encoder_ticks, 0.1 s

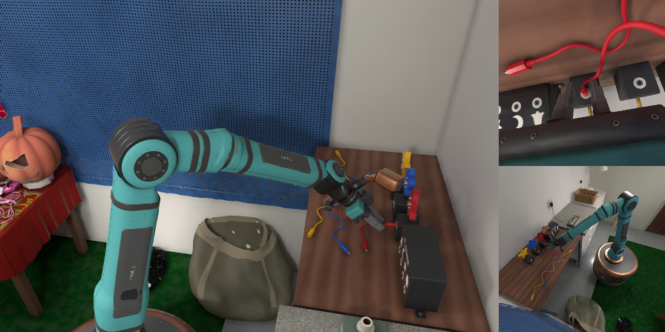R joints -14 11 110 -60 34 84, 850 86 41, 67 -32 -67, 43 90 0, 24. Base. Camera 287 -709 873, 18 81 -56, 97 -23 -3
1884,2173,3296,1371,2431,3000,24,0,0,2048

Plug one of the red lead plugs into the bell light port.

1884,2173,3295,1373,2431,2998,0,0,0,2048
